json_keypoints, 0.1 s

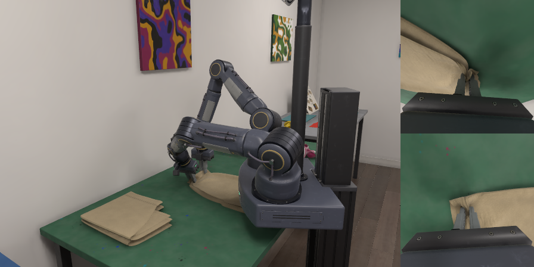R 351 -425 830, -4 -10 -99, -91 41 0, 9. L 397 -323 819, -26 -41 -88, 91 -40 -8, 8. Base. Camera 210 1107 1416, 10 -97 -24, -100 -10 -2
{"right": {"points": [355.5, -413.0, 949.6, 364.0, -430.8, 830.3, 337.5, -418.7, 830.2]}, "left": {"points": [427.8, -274.8, 924.4, 409.9, -329.1, 817.9, 384.3, -317.7, 820.2]}, "base": [0.0, 0.0, 0.000]}

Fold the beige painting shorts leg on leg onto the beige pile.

{"right": {"points": [355.6, -413.1, 949.4, 362.7, -430.2, 830.1, 339.1, -419.4, 830.0]}, "left": {"points": [426.5, -274.5, 919.8, 407.4, -327.7, 813.2, 383.5, -317.0, 815.4]}, "base": [0.1, 0.1, 0.000]}
